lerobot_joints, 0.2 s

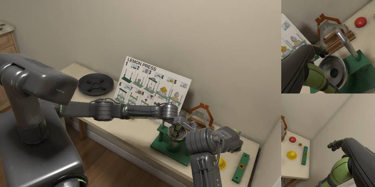R joints 83 59 -55 119 55 -82 48, 524 -240 375, 32 -1 -95, 94 9 32, 96, tips 15 -12 123, 24 105 124, 6 106 125, -10 40 66, -21 39 60. L joints 60 4 -54 70 12 -93 69, 625 43 138, 3 -1 -100, -91 -42 -3, 96, tips 15 12 123, 23 -105 124, 6 -106 126, -10 -41 65, -21 -39 58. Torso joints 469. Base. Camera 1 -488 977, 46 64 -62, 84 -54 7
{"right_j1.pos": 82.6, "right_j2.pos": 58.5, "right_j3.pos": -55.4, "right_j4.pos": 118.9, "right_j5.pos": 55.4, "right_j6.pos": -82.1, "right_j7.pos": 47.8, "right_grip.pos": 100, "right_thumb_x.pos": 15.1, "right_thumb_y.pos": -12.3, "right_thumb_z.pos": 123.0, "right_index_x.pos": 24.0, "right_index_y.pos": 105.4, "right_index_z.pos": 124.4, "right_middle_x.pos": 6.1, "right_middle_y.pos": 106.3, "right_middle_z.pos": 125.3, "right_ring_x.pos": -10.0, "right_ring_y.pos": 40.1, "right_ring_z.pos": 66.0, "right_little_x.pos": -21.0, "right_little_y.pos": 39.4, "right_little_z.pos": 59.9, "left_j1.pos": 60.3, "left_j2.pos": 4.1, "left_j3.pos": -54.1, "left_j4.pos": 70.5, "left_j5.pos": 12.2, "left_j6.pos": -93.2, "left_j7.pos": 69.2, "left_grip.pos": 100, "left_thumb_x.pos": 15.5, "left_thumb_y.pos": 12.4, "left_thumb_z.pos": 122.6, "left_index_x.pos": 23.2, "left_index_y.pos": -105.4, "left_index_z.pos": 123.9, "left_middle_x.pos": 5.8, "left_middle_y.pos": -105.7, "left_middle_z.pos": 125.7, "left_ring_x.pos": -10.0, "left_ring_y.pos": -40.7, "left_ring_z.pos": 65.3, "left_little_x.pos": -21.5, "left_little_y.pos": -39.5, "left_little_z.pos": 58.2, "t1.pos": 468.9, "forward.pos": 0.0, "left.pos": 0.0, "turn_left.pos": 0.0}

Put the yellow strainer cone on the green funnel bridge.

{"right_j1.pos": 82.7, "right_j2.pos": 58.4, "right_j3.pos": -55.4, "right_j4.pos": 118.9, "right_j5.pos": 55.5, "right_j6.pos": -82.3, "right_j7.pos": 47.8, "right_grip.pos": 100, "right_thumb_x.pos": 14.9, "right_thumb_y.pos": -12.0, "right_thumb_z.pos": 123.1, "right_index_x.pos": 24.0, "right_index_y.pos": 105.4, "right_index_z.pos": 124.3, "right_middle_x.pos": 5.9, "right_middle_y.pos": 106.3, "right_middle_z.pos": 125.3, "right_ring_x.pos": -10.4, "right_ring_y.pos": 39.9, "right_ring_z.pos": 66.2, "right_little_x.pos": -20.7, "right_little_y.pos": 39.5, "right_little_z.pos": 59.9, "left_j1.pos": 62.0, "left_j2.pos": 5.8, "left_j3.pos": -54.6, "left_j4.pos": 74.5, "left_j5.pos": 13.6, "left_j6.pos": -94.6, "left_j7.pos": 69.7, "left_grip.pos": 100, "left_thumb_x.pos": 15.5, "left_thumb_y.pos": 13.2, "left_thumb_z.pos": 122.9, "left_index_x.pos": 23.2, "left_index_y.pos": -105.5, "left_index_z.pos": 123.9, "left_middle_x.pos": 5.8, "left_middle_y.pos": -105.9, "left_middle_z.pos": 125.7, "left_ring_x.pos": -10.0, "left_ring_y.pos": -40.7, "left_ring_z.pos": 65.1, "left_little_x.pos": -20.9, "left_little_y.pos": -39.6, "left_little_z.pos": 59.0, "t1.pos": 467.7, "forward.pos": 0.0, "left.pos": 0.0, "turn_left.pos": 0.0}
